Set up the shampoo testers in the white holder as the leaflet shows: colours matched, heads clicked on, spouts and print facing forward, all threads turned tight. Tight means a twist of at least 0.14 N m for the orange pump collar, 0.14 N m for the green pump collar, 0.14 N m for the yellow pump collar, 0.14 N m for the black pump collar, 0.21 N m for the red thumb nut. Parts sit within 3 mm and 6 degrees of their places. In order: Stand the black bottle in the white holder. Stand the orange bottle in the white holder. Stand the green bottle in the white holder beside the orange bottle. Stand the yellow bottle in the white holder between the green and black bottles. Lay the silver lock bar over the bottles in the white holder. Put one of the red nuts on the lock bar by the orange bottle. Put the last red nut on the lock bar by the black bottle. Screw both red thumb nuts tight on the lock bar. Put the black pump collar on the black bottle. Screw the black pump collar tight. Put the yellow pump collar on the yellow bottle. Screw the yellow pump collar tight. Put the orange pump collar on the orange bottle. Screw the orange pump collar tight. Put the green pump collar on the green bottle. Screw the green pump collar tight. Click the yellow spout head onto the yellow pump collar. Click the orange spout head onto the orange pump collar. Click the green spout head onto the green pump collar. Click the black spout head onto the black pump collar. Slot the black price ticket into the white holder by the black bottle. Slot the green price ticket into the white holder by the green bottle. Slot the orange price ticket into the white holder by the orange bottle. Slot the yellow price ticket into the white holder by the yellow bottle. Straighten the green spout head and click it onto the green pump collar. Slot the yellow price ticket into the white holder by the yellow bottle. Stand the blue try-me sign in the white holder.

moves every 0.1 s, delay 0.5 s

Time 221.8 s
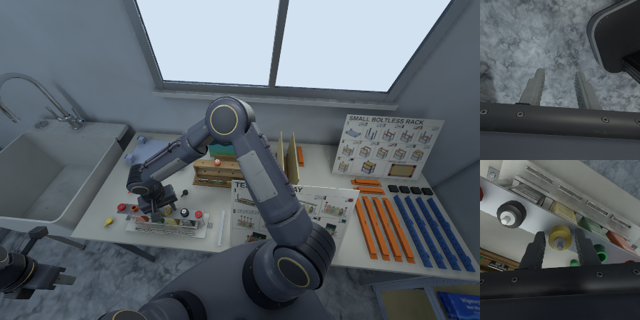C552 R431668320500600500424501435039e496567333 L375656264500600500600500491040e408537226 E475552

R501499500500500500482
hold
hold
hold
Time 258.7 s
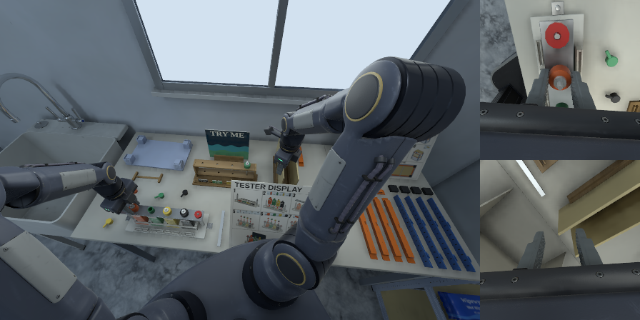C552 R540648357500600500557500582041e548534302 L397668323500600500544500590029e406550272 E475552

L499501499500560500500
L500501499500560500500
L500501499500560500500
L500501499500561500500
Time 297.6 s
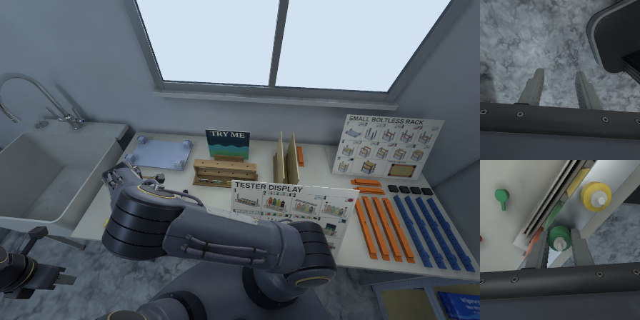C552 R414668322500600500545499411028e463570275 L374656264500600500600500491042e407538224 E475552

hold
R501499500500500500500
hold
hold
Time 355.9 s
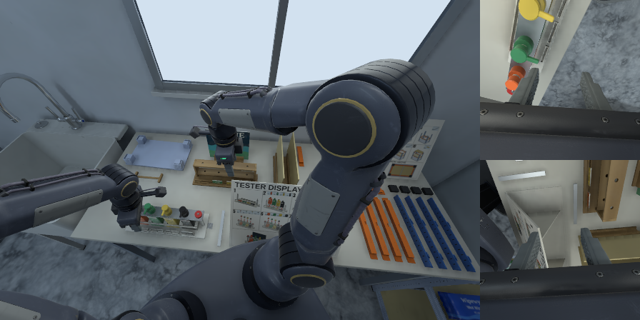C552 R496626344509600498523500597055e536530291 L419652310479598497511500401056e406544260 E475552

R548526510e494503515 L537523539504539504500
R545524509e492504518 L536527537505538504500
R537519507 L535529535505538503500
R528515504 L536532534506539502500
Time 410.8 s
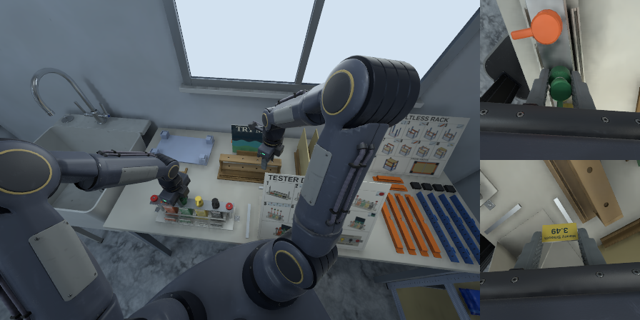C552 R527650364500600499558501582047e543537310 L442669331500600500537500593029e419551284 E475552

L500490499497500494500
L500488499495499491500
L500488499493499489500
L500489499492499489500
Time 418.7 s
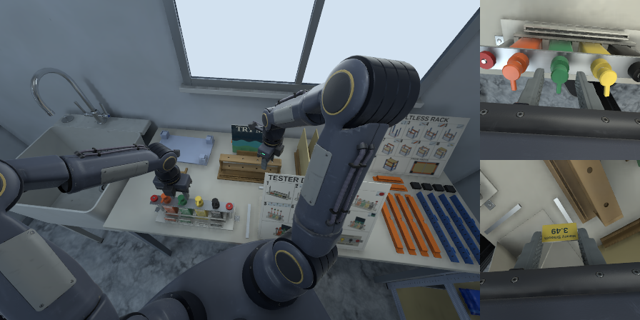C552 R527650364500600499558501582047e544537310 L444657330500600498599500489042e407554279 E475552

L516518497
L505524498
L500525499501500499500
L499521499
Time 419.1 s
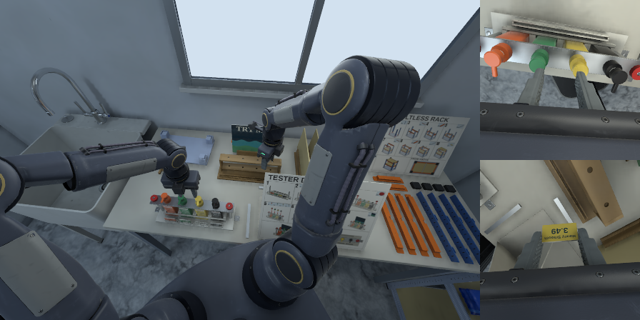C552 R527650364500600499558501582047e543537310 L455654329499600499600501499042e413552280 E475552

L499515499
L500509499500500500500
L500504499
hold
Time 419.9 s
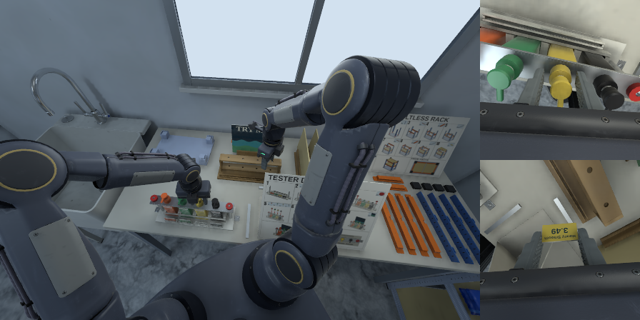C552 R527650364500600499558501582047e543537310 L459668329500600500600500503042e417557288 E475552

hold
hold
hold
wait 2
L499499499500509500490
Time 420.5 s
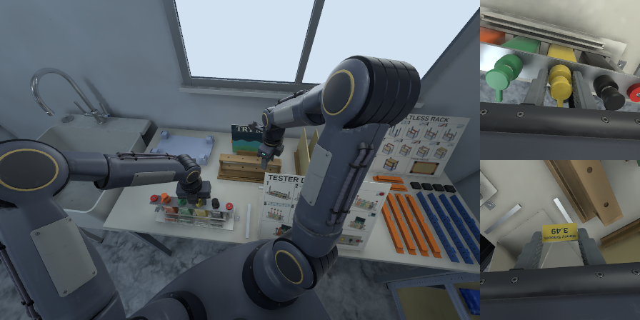C552 R527650364500600499558501582047e543537310 L459668329500600500600500503029e417557288 E475552

L499499499500518500500
L500499500501514500500
L500499499500506500500
hold
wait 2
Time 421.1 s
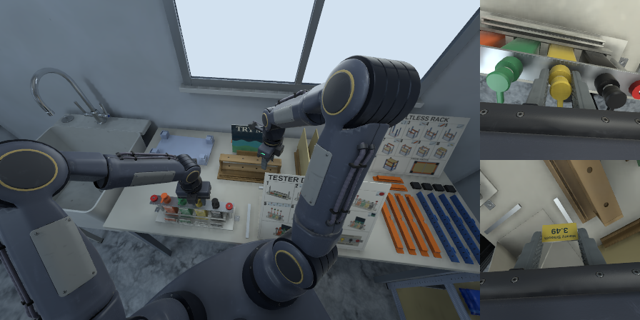C552 R527650364500600499558501582047e543537310 L459668329500600500600500492029e416558289 E475552

hold
L500499499501501500513
hold
hold
L500499499500501500500
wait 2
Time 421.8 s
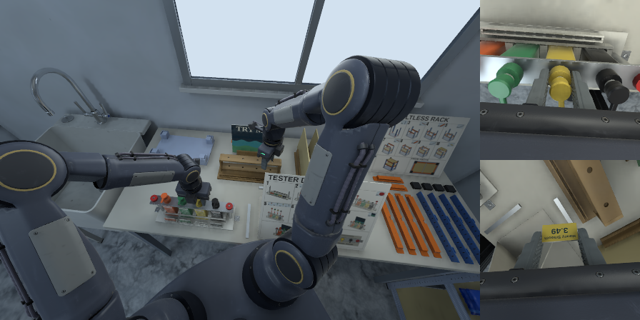C552 R527650364500600499558501582047e544537310 L459668329500600500599500487029e416558289 E475552

L500497499499499501500
L500493499498496502500
L500490499497493503500e502500501
L500488498495491504500
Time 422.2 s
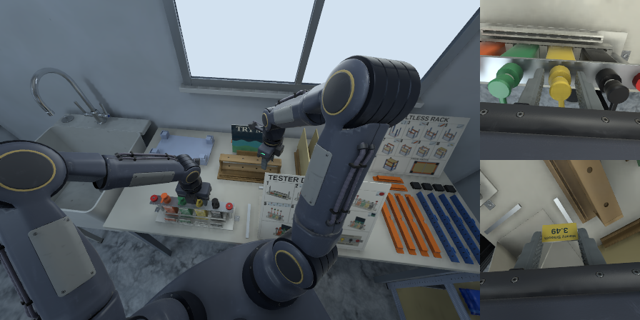C552 R527650364500600499558501582047e544537310 L459668329500600500599500486042e416558289 E475552

L499489498494490504500
L500490499495491504500
L500493499497494503500
hold
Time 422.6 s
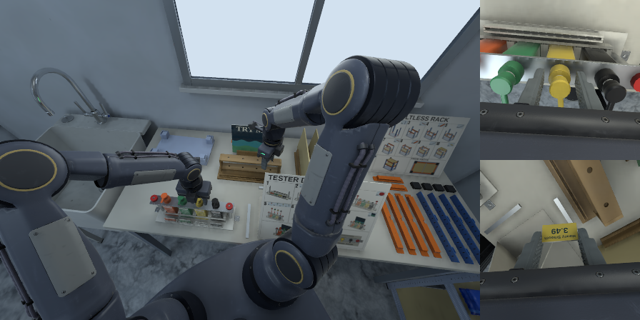C552 R527650364500600499558501582047e543537310 L459666329497600498600502492042e417557289 E475552

hold
hold
L499499499500500500473
hold
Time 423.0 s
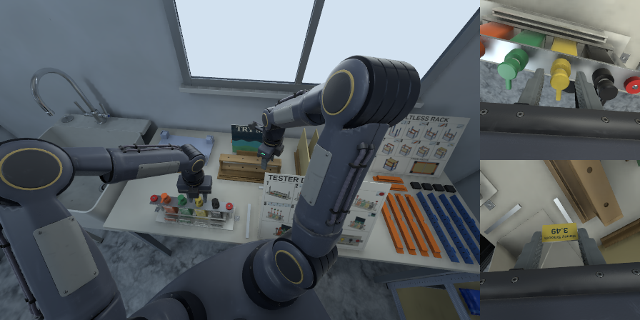C552 R527650364500600499558501582047e543537310 L459662329493599490600508503042e419557289 E475552

hold
hold
hold
hold
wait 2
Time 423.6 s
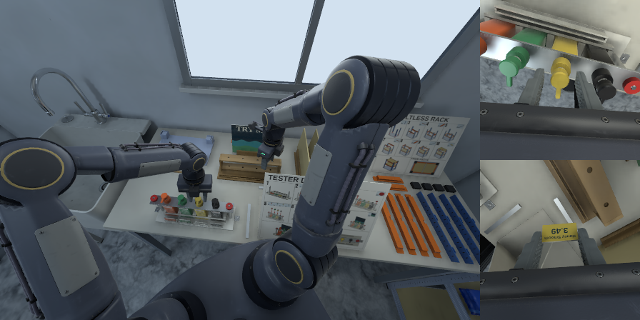C552 R527650364500600499558501582047e543537310 L459662329493599490600508504028e420557289 E475552

L500498498
L500497498
L500495499
L500492499
L500488499
L500486499501501499500
L500488499504505496500
L499490499507508494500
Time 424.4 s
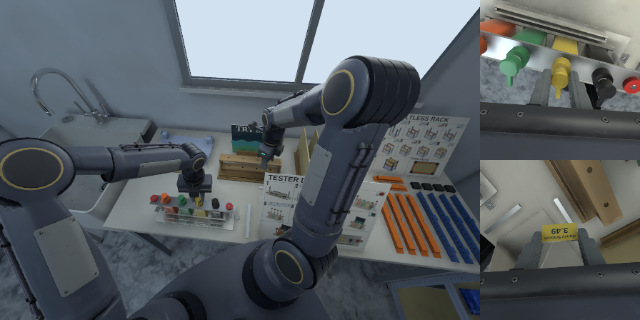C552 R527650364500600499558501582047e544537310 L459661329493599490600508504023e420557289 E475552

L499492499507508494500
L499495499505506496500
L500497499503503498500
L500499499
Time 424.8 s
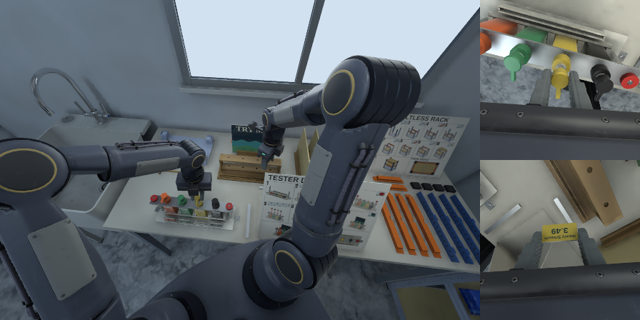C552 R527650364500600499558501582047e543537310 L459657329494599491600507503023e418554286 E475552

hold
hold
L500502499500501500500
L500505498
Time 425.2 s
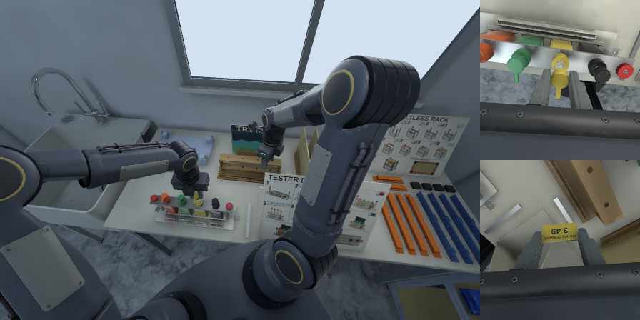C552 R527650364500600499558501582047e544537310 L459654329500600500600500493023e414552281 E475552

L500509498500501500500
L500511498500501500500
L500511499500501500500
L500510499
L500509499
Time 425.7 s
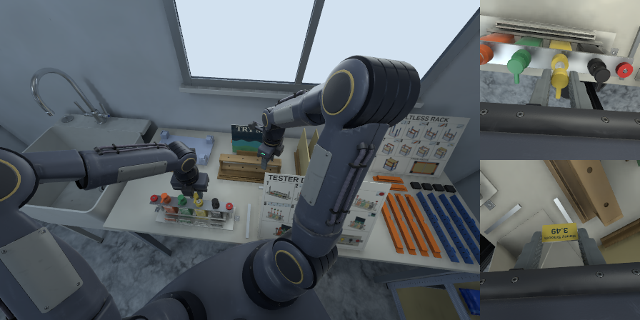C552 R527650364500600499558501582047e543537310 L459656329501600500600499492023e414552282 E475552

L500509499
L499510499
L499510499
hold
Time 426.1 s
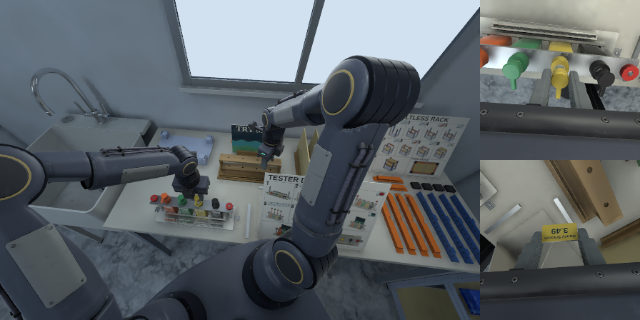C552 R527650364500600499558501582047e543537310 L459660329500600500600500491023e415554284 E475552

hold
L499504498
L499501498
L500499498
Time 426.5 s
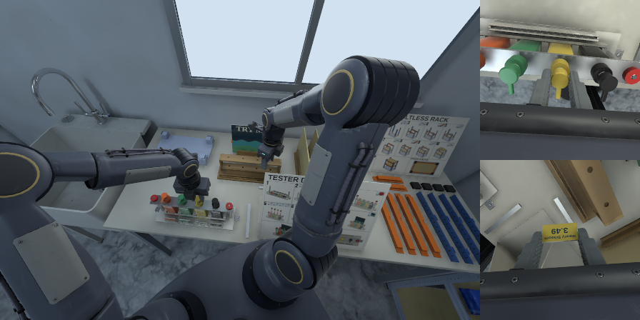C552 R527650364500600499558500582047e543537310 L459662330500600500600500491023e415555286 E475552

L500497498
hold
hold
hold
L500498499500500500513
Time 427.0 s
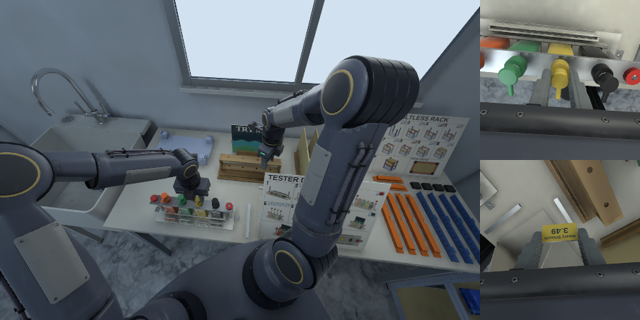C552 R527650364500600499558501582047e543537310 L459662329501600500600499491023e415555285 E475552

hold
hold
hold
hold
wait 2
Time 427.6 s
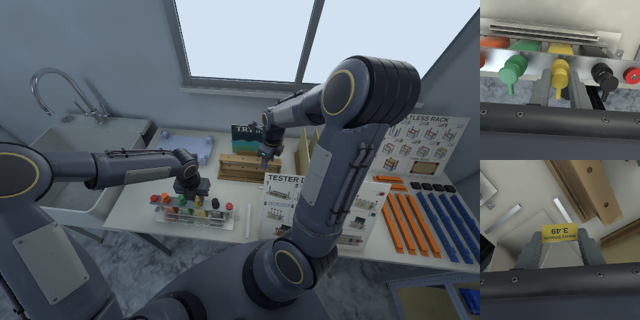C552 R527650364500600499558501582047e544537310 L459662329500600500600500491023e415555285 E475552

hold
L499492499
R498499498500499500500 L497485497
R491499491499494499500 L483482489
R482499483499488498500 L468484478e477488469
R470499473498480496500 L457486472
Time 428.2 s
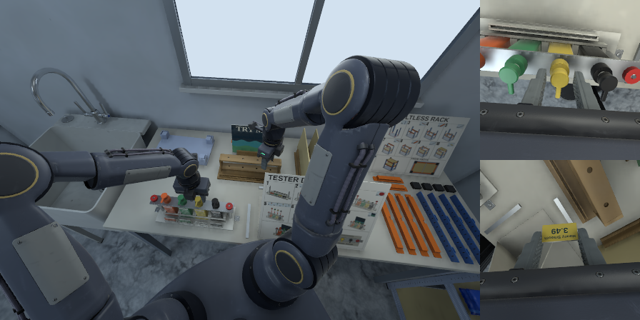C552 R527650364500600499558501582047e543537310 L459661329500600500600500491036e415555285 E475552

R462499466498474494500 L453489471
R459499463498471493500 L453490471
R460499463498471493500 L455490471
R459499463499471493500 L454491470
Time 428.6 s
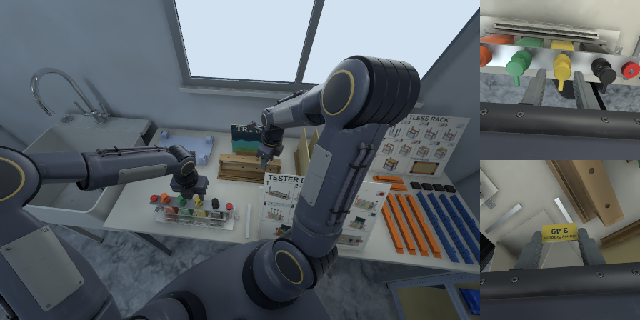C552 R523650361501600498550501586047e542536309 L452655325500600500600500491036e410550276 E475552

R459499464500471493500 L454493470
R459499465501471493500 L453495470
R458499465501471493500e466500491 L453496470
R458499466502471493500 L454497470
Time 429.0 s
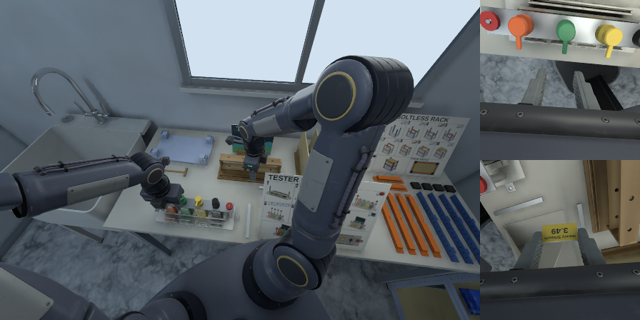C552 R507649346512599498513500599047e537535307 L433650313501600500600499491036e403545258 E475552

R458500466503471494500 L454498470500499501500
R459502466504471494500 L453499471
R459506468504470495500 L455500472
R462517473505468495500 L463500476
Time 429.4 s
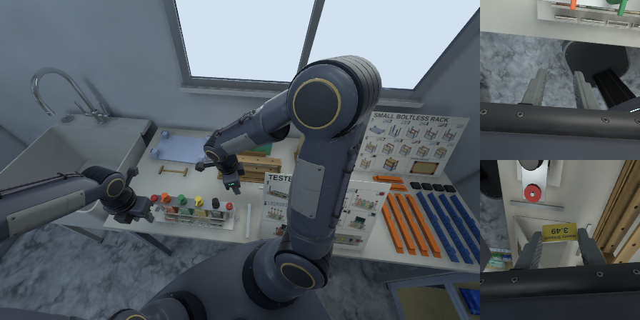C552 R490649332522597507471500596047e525535304 L414648301501600500600499491036e402541241 E475552

R468531479506468496500 L474499482
R479543490506472497500 L488499491
R489550500505476498500
R494553508505477498500 L501499500
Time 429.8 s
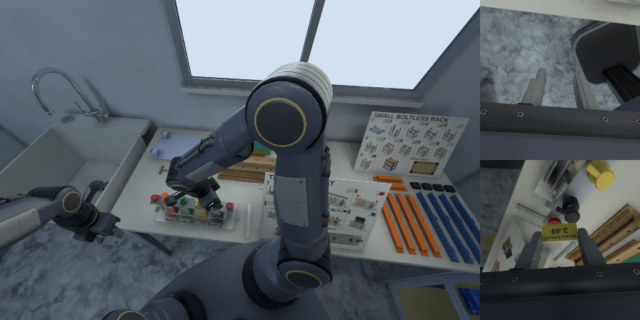C552 R472650318525594522433500575047e509536298 L394648289501600501600499491036e405538230 E475552

R494551513505477499500
R493541514505480500500e462530475
R494528513504485500500e472524477
R497514508502491500500
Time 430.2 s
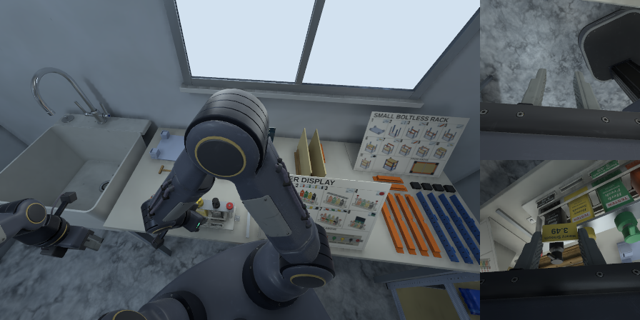C552 R462664313519591538410500545047e489545293 L387648284501600501600500491036e406538228 E475552

hold
hold
hold
hold
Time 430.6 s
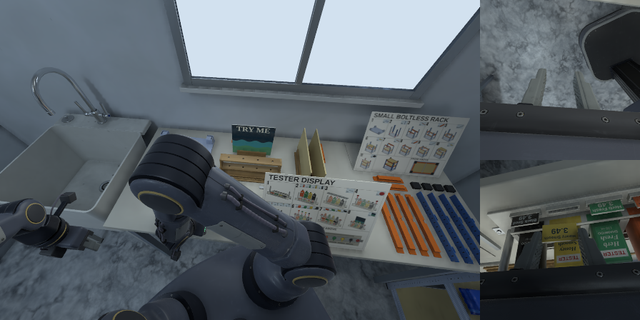C552 R458685318507587549401500513047e473558284 L387648284500600500600500491036e406538228 E475552

hold
R502499501 L502499500
R503499501
R503500501 L502499500
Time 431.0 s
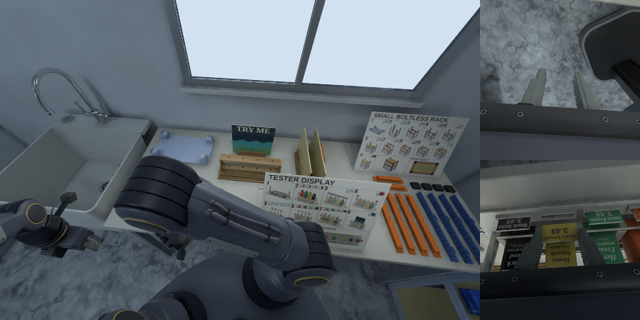C552 R458686319505587549401500510047e472559282 L387648284500600500600500491036e406538228 E475552

L502499500
hold
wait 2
R501501499
R501503498
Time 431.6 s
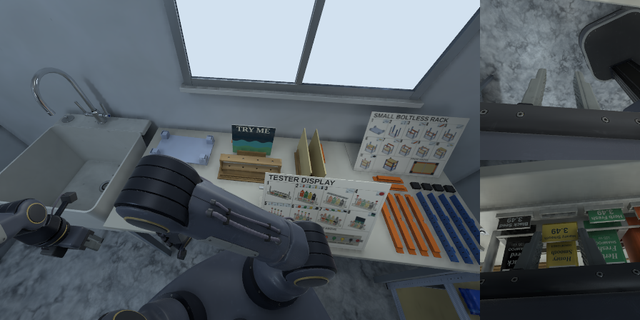C552 R459686320505587549401500510047e472559283 L387648285500600500600500491036e406538228 E475552

R501504498
R501504498
R501505499
R501505500
R501505500
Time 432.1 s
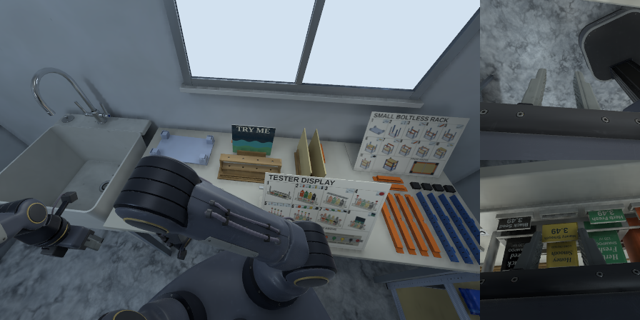C552 R459687319505587549401500510047e471559282 L388648285500600500600500491036e406538228 E475552

R500505499
R501506499
R501505499
R501504500
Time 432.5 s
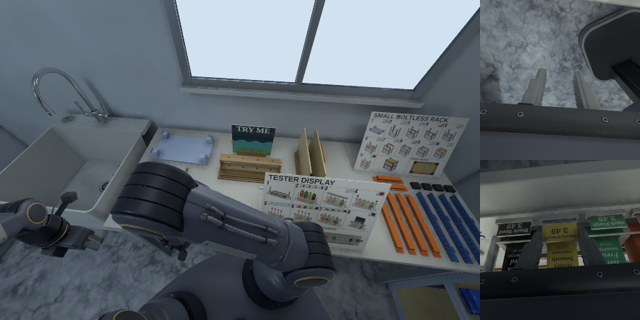C552 R459689319505587549401500511047e469561281 L388648285500600500600500491036e406538228 E475552

R501502500
hold
hold
R501500499500500501510
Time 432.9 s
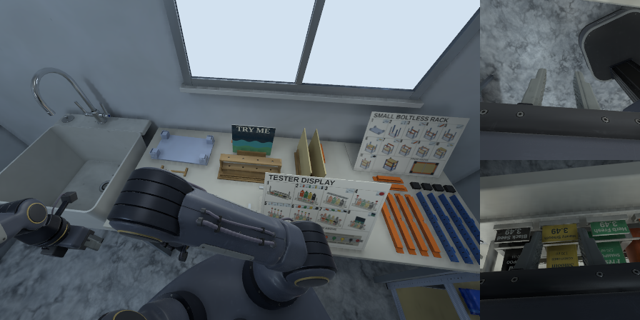C552 R459692319505587549401500510047e468564280 L388648285500600500600500491036e406538228 E475552

R501500499500500501508
hold
hold
hold
hold
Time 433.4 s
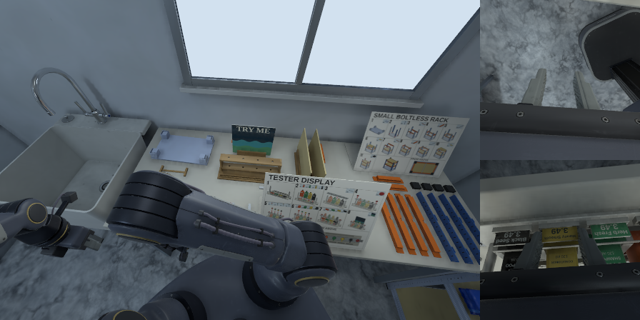C552 R458692319505587549401500510047e467564280 L388648285500600500600500491036e406538228 E475552

hold
hold
R501493497
R501486493
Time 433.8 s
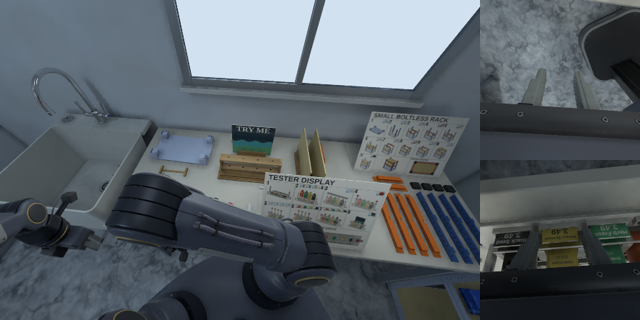C552 R458692319505587549401499510055e467565279 L388648285500600500600500491036e406538228 E475552

R501475490500501500500
R501465490499503500500
R501454493498507500500
R502449497497509500471
R502446498497510500500
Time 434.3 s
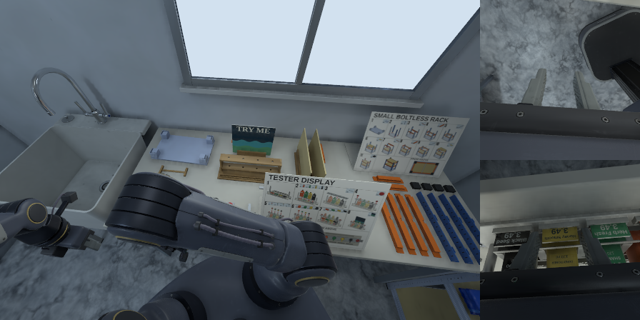C552 R458691318505587549401499510055e469562279 L388648285500600500600500491036e406538228 E475552

R503446500497510501500
R505446503496512501500
R509449510496513501500
R515457522495516502500
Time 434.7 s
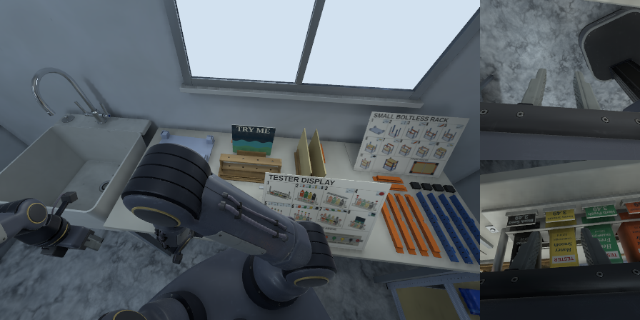C552 R458672315508588546402499518055e484548287 L388648285500600500600500491036e406538228 E475552

R521469533495518502500
R525483541495518502500
R527494544495517503500
R529499546496517503500
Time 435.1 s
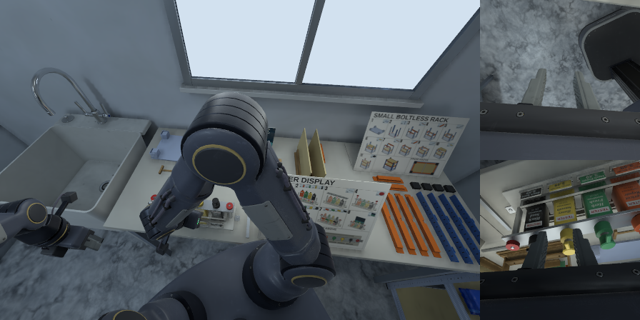C552 R460652316513590541405499532026e503537294 L387648285500600500600500491036e406538228 E475552

R529499546496517503500
R527499545496516504500
R526500545497516504500
R527500546497517504500
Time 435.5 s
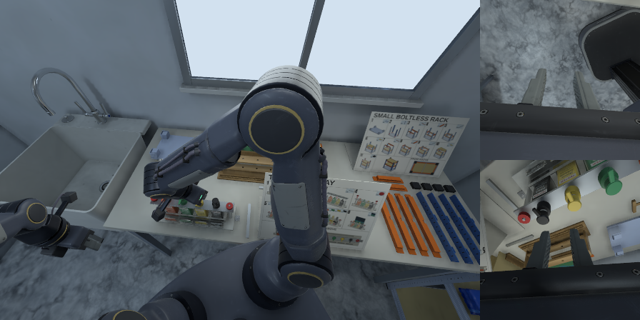C552 R468641330519594530416500554026e516535301 L387648285500600500600500491036e406538228 E475552

R526500545497516504500
R527500546497517505500
R527500546498516505500
R526499545498516505500
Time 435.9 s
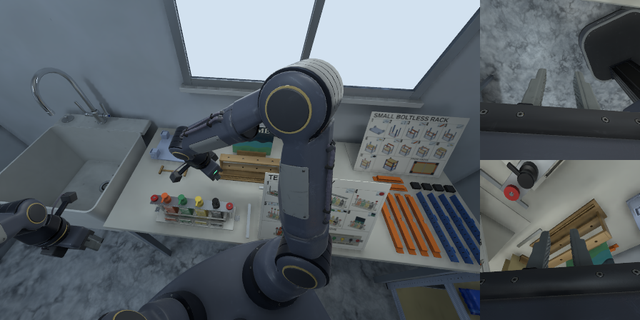C552 R479641350520596519432500573026e522537309 L387648285500600500600500491036e406538228 E475552

R526500546498516505500e502514521
R526500545499516505500
R526500547499517505500
R525499546499516505500
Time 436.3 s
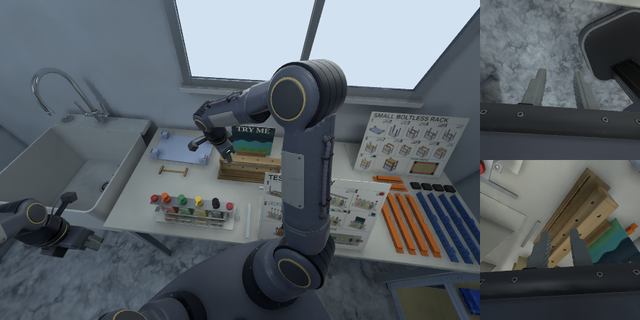C552 R490642369517598509451500587026e526541318 L387648284500600500600500491036e406538228 E475552

R525500546500516506500
R525499545500516506500
R525499545500516505500
R520500537500513504500
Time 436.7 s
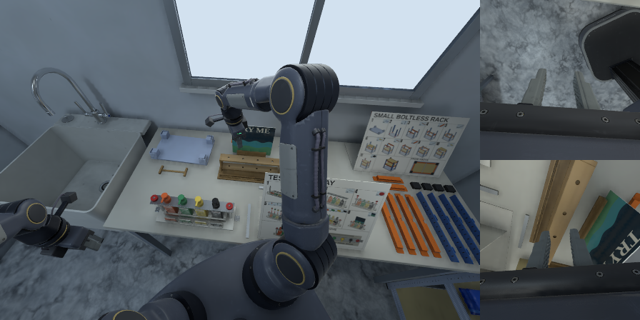C552 R500642389511599503473500596026e527548327 L387648284500600500600500491036e406538228 E475552

R515500527501510503500
R508499514501505502500
hold
hold
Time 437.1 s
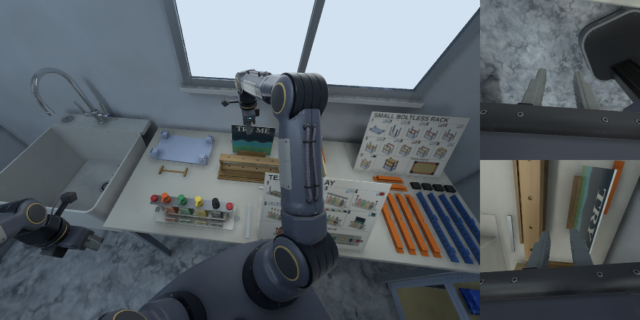C552 R511641408503600500497501600026e530559339 L387648284500600500600500491036e406538227 E475552

hold
hold
hold
R500499499
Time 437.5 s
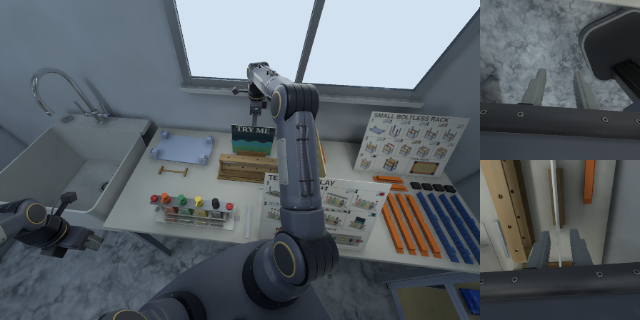C552 R516642418500600499508501600026e531565343 L387648284500600500600500491036e406538227 E475552

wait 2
R499507496500501500500
R499515494500502500500
R500522495500502500500
R501523497
R500524498
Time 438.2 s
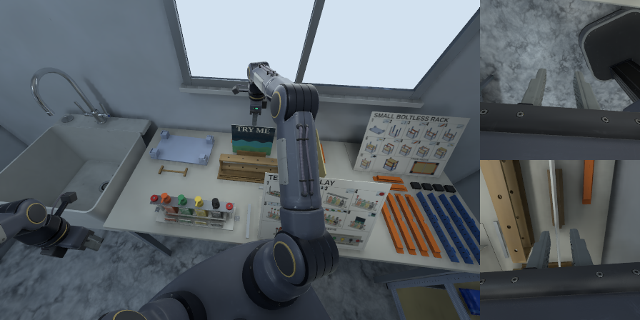C552 R515642418500600500508500600026e531565343 L387648284500600500600500491036e406538227 E475552

R500519499
R500511499
R501503499
hold
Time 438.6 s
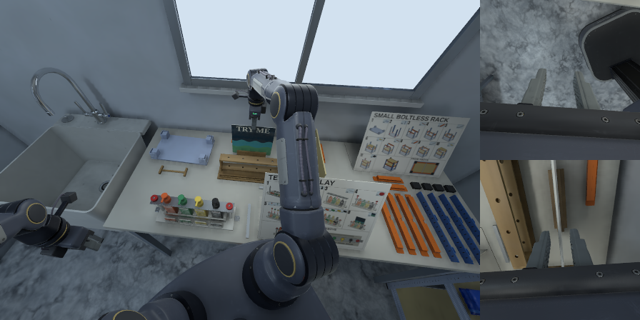C552 R515650417500600500511500599026e531566344 L387648284500600500600500491036e406538227 E475552

R500499499500500500474
R500499499
hold
hold
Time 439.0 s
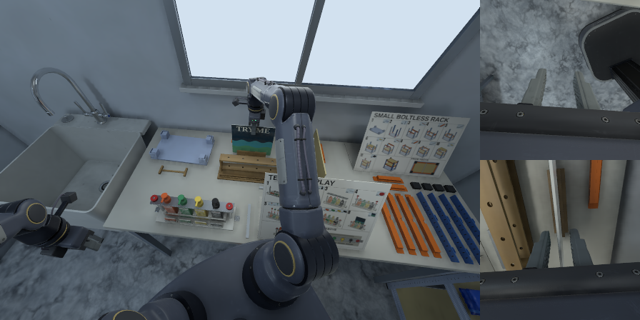C552 R515655417500600500511500599026e530568345 L387648284500600500600500491036e406538227 E475552

hold
hold
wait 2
R501492500
R500483500
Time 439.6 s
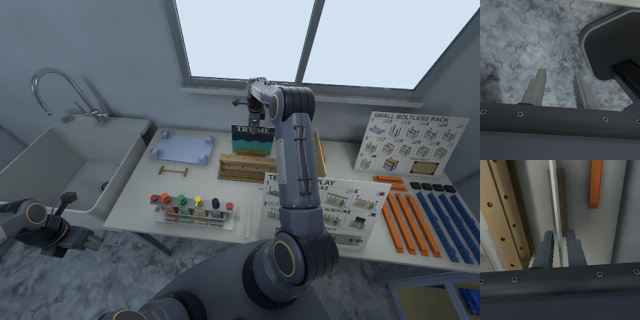C552 R515655417500600500511501599003e530568345 L387648284500600500600500491036e406538227 E475552

R500471499
R498465497
R493459489
R486455480
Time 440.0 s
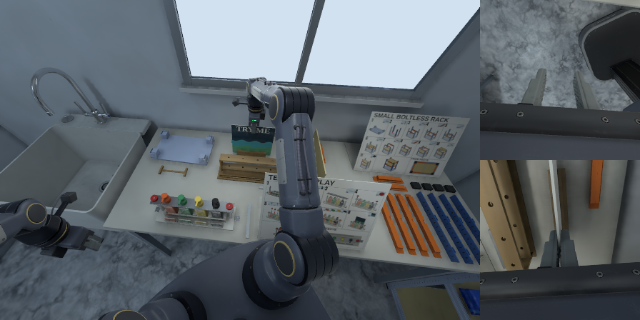C552 R515655417500600499511501599002e530568345 L387648284500600500600500491036e406538227 E475552

R480456473
R476458469
R471469463
R468482459
